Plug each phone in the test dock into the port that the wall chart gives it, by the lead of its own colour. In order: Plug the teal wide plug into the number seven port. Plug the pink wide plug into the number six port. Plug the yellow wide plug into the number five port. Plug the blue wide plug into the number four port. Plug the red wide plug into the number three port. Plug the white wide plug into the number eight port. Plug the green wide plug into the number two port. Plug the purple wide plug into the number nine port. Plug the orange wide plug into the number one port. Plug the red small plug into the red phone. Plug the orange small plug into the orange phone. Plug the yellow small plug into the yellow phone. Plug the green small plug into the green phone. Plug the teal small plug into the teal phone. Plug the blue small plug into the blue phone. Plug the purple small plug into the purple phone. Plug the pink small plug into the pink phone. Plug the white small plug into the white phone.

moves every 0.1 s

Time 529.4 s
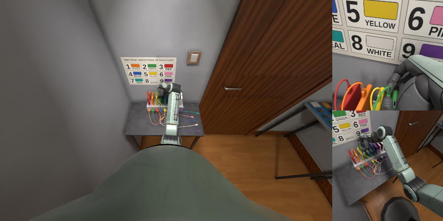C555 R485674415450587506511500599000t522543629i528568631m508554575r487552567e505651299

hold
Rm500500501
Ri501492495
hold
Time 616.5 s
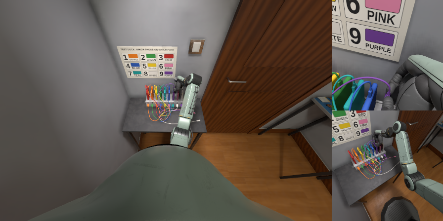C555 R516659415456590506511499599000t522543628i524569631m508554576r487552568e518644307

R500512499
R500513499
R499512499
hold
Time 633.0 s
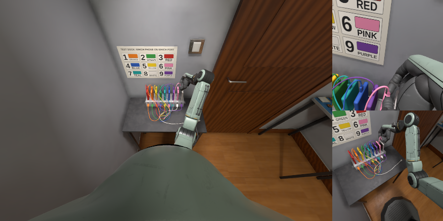C555 R525646407454588505511500599000t521542628i524568631m508554576r487551568e525643305

R486516523500500505500
R490518516
R493520509501501501500
R496519503
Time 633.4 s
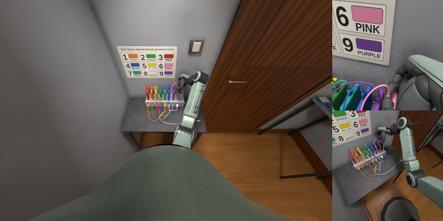C555 R521654414450587505511501599000t522542629i524568631m508554576r487551567e523641307

R498512500
hold
hold
R505500501502502502500
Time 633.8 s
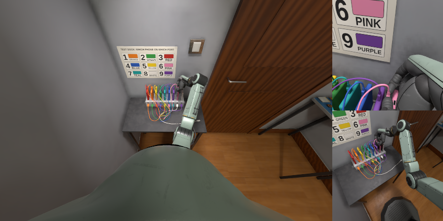C555 R521656414450586506512500599000t522542629i524568631m508554576r487551567e522643306

R510499502503503505500
R510500501503503505500
R508501501502503504500
R504503501
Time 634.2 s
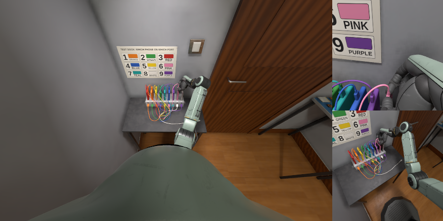C555 R524656415445583512516497599000t522542629i524568631m508554576r487551567e524644304

R501505500501500501500
R499506500
R499506500
R499507500
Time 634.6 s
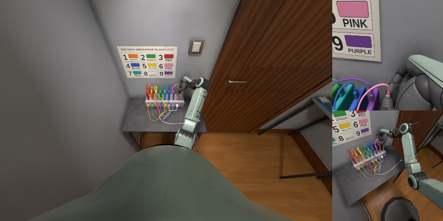C555 R524657415444582512516496599000t522542629i524568631m508554576r487551567e524644304

R499509500
R499509500
hold
hold
R498509500
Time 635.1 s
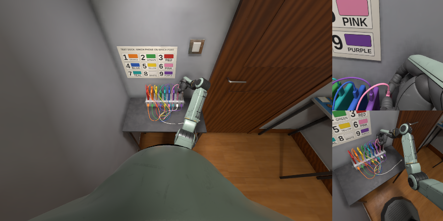C555 R524658415444582513516495599000t523542628i524568631m508554576r487551567e524644304

R496511500
R497512500
R498514500
hold
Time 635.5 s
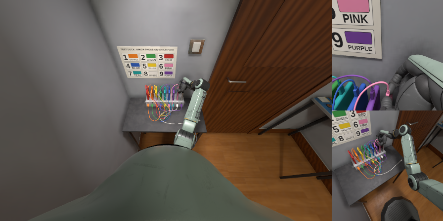C555 R524660415444582513516496599000t524542628i524568631m508554576r487551567e523645303

hold
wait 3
R499505500t501510496i502490495
R499503500t500501500i500499500
R500501500t500499500i500501500
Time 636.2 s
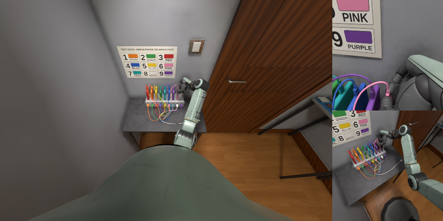C555 R524660415444582512516496599000t524542628i524568631m508554576r487551567e523645303

R500499499
Rt500499500i500501500
R501499500t500499500
R505494500t500497500i499502500
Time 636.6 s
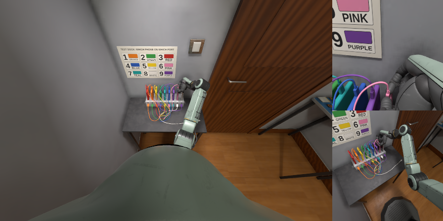C555 R524660415444582512516496599003t524540628i524570631m508554576r487551567e523645303

R511488500t500496499i499503499
R514485499t500498500i500502499
R514486499t499500500i500502499m500499505r500498505
R508492500t499502501i500501500m500498508r500498506
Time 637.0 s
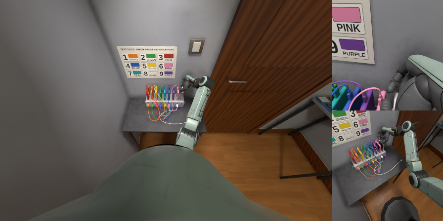C555 R529654414444582512516496599007t524537628i524573630m508553577r487551568e527642305

Rm500498509r500499508
R500500500m499500507r500499507
Rm499501505r500499506
R501498499m500500503
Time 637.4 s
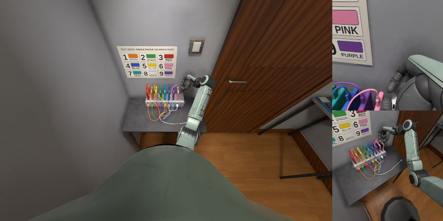C555 R530653414444582512516496599005t523539629i524574631m508552587r487549578e527642305

R509491494m500500502r500500502
R518483487
R524481476
R526483466499500499500
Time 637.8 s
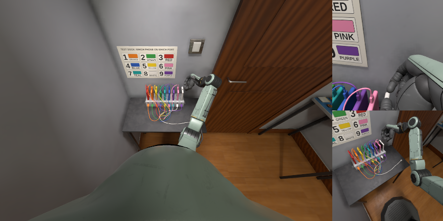C555 R537647408445582512516496599005t523539629i524574631m508552589r487549580e531642303

R526492460499499495500
R525503459499498490500
R521515464499498486500
R517523471499498483500
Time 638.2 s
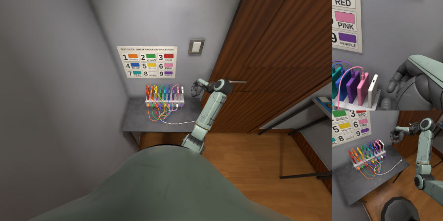C555 R548648391457589512515494599005t523539629i524574631m508552589r487549580e532647294

R514526475498497482500
R513527475498497481500
R513527475498497481500
R513526476499498482500
